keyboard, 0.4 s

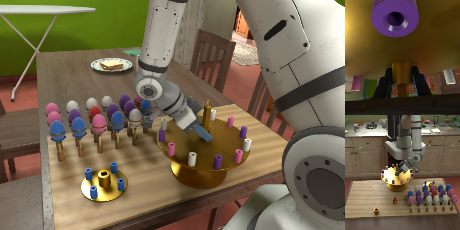R 117 392 601, 69 70 16, -21 -1 98, 32. Base. Camera 535, 3 49 87, 100 -7 0

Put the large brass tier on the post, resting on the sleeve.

> f7 s1 z21
